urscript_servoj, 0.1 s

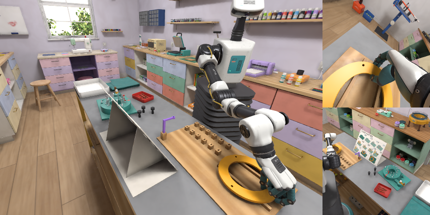R joints 60 -4 53 13 -73 -25, 715 -140 33, 0 0 -100, 89 46 0, 30, tips 15 24 124, 24 69 125, 7 69 125, -10 42 57, -22 41 51. Torso joints 270. Base. Camera 1008 -524 504, -88 7 -46, 7 100 1
servoj([1.0411, -0.0755, 0.9194, 0.2210, -1.2713, -0.4363])
rq_move(175)
set_thumb([0.015, 0.024, 0.124])
set_index([0.024, 0.069, 0.125])
set_middle([0.007, 0.069, 0.125])
set_ring([-0.010, 0.042, 0.057])
set_little([-0.022, 0.041, 0.051])
set_torso([0.270])
set_base([0.000, 0.000, 0.0000])

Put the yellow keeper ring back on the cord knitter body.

servoj([1.0605, -0.0786, 0.9363, 0.2105, -1.3137, -0.4259])
rq_move(214)
set_thumb([0.018, 0.054, 0.114])
set_index([0.022, 0.054, 0.121])
set_middle([0.006, 0.056, 0.120])
set_ring([-0.011, 0.042, 0.057])
set_little([-0.021, 0.042, 0.051])
set_base([0.000, 0.000, 0.0005])
